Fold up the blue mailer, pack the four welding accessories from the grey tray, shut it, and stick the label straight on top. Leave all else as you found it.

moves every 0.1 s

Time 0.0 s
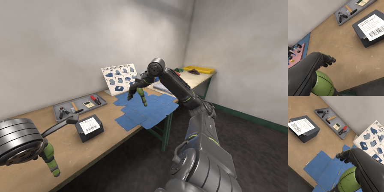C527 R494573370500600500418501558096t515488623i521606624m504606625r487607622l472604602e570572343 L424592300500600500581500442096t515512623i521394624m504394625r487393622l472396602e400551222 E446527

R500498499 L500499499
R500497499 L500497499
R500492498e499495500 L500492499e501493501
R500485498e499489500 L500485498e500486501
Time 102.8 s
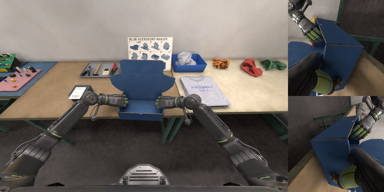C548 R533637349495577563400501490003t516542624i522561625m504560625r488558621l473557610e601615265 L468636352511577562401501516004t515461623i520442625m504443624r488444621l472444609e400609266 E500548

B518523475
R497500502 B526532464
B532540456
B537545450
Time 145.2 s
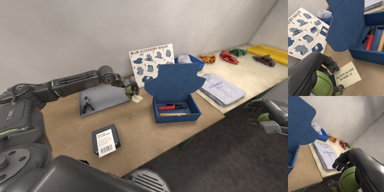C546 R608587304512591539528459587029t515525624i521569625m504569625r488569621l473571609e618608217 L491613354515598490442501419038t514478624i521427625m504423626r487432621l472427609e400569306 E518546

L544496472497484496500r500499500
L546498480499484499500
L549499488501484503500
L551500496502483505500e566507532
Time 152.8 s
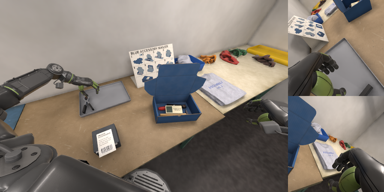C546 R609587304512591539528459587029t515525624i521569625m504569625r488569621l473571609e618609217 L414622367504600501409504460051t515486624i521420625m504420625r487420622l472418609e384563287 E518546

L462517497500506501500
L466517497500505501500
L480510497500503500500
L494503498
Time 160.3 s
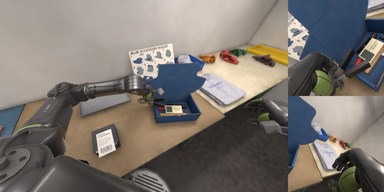C546 R608587304512591539528459587029t515525624i521569625m504569625r488569621l473571609e618608217 L516614345509600498463502407017t517469624i520433625m504441625r487442621l473441609e426578321 E518546

L553500502504490503500t498472488i501516495e567501517
L552500502504490503500e566499511
L551501501504490503500
L547505502506492502500
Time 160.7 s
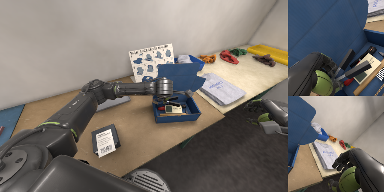C546 R608587304512591539528459587029t515525624i521569625m504569625r488569621l473571609e617608217 L538615347503600504478505403017t516469624i521433625m504441625r487441621l473440609e454579326 E518546

L540513504508494501500
L528525505509496499500
L518534506509498498500
L508534504506500499500e509514493
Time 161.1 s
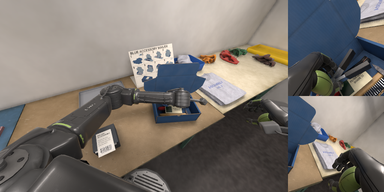C546 R608587304512591539528459587029t515525624i521569625m504569625r488569621l473571609e617608217 L552625349502599516484517403017t516469624i521433625m504441625r487441621l473440609e469584322 E518546

L502529502e503511495
L498522501e500510496
L498516500e500508496
L498508499e500504498
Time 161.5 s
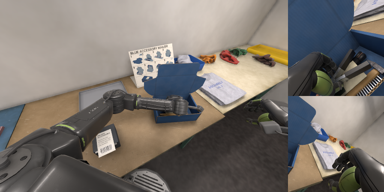C546 R608587304512591539528459587029t515525624i521569625m504569625r488569621l473571609e617608217 L553635350503598518484519403017t516469624i521433625m504441625r487441621l473440609e470588320 E518546

hold
hold
hold
L499502500
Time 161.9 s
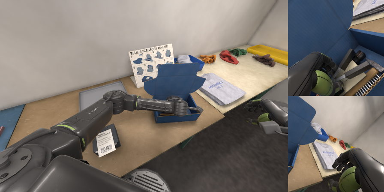C546 R608588304512591539528459587029t515525624i521569625m504569625r488569621l473571609e617609218 L553636350503598519484519403017t516469624i521434625m504441625r487441621l473440609e470588321 E518546

L499503500t498478492i500512497m500505498r501503499
Lt499492498i500504499m500502499r500501500
L498503500t500501500i500499500m500499500r500499500l500499500
Lt500503500i500496500m500496500r500497500l500497500
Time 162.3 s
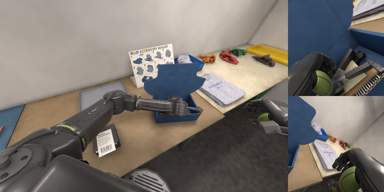C546 R608587304512591539528459587029t515525624i521569625m504569625r488569621l473571609e617609218 L553636350503598519484519403019t515472625i521433625m504441625r487441621l473440609e470588321 E518546

Lt500504499i500494500m500494500r500496500l499494500
Lt500506500i500490501m500490501r500490500l500490500
Lt500505500i500493501m500490501r500491500l500490500
Lt500502500i500501500m500489501
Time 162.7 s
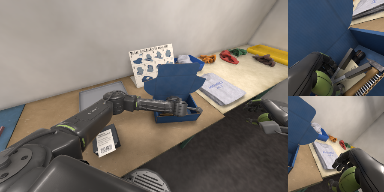C546 R608587304512591539528459587029t515525624i521569625m504569625r488569621l473571609e617609218 L553637350503598519484519403033t515478624i521425625m504435624r487432621l473430609e470588320 E518546

Li500505500m500490502
Lt500499500m500492502
Lm500493502
Lt500499500m500495502
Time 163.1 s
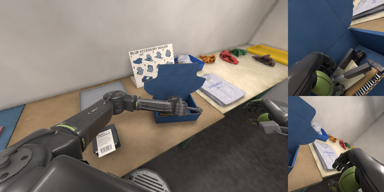C546 R608587304512591539528459587029t515525624i521569625m504569625r488569621l473571609e617609218 L553637350503598519484519403034t515477624i521429625m504428624r487429621l473427609e470588320 E518546

Lt500494499i500503499m500500501
L499499500t500492498i500504499m500501500r500504500l500504501
L499487499500499500500t500493499m500501500
L498474499498498500500t500504501i500499501m500500501r500499500l500499500
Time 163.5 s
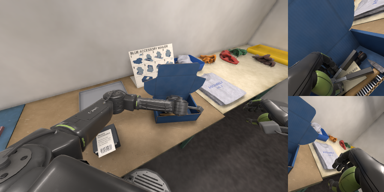C546 R608588304512591539528459587029t515525624i521569625m504569625r488569621l473571609e617608217 L553633350503598518485519403025t515471623i521432625m504429625r487433621l473431610e470588320 E518546

L497467498495495500500t500506502m500500501
L495468496492493500500
L492470495490491500500t500502500e504486504
L486473495489491499500i500499500r500499500e498487505
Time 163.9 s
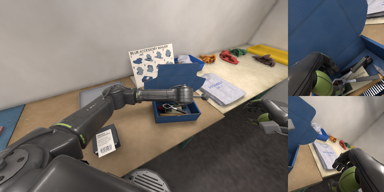C546 R608588304512591539528459587029t515525624i521569625m504569625r488569621l473571609e617609217 L550620348502600506496506400032t515477625i521430626m504429625r487429621l473427609e471582322 E518546

L474476494491496496500e477494507
L461480493494501493500t500501500m500499500l500499500e456501507
L452482492497505490500r500499500e441505504
L447483492498507488500t500502500i500499500l500498500e430504499
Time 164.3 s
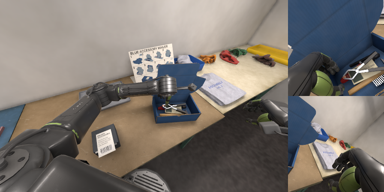C546 R608588304512591539528459587029t515525624i521569625m504569625r488569621l473571609e617609217 L534612345514599499493499400034t515477624i521429626m504429625r487428621l473426609e455582325 E518546

L446484492499508487500t500501500m500499500
L446484493498509488500
L447484497498510488500
L448483503497511488500
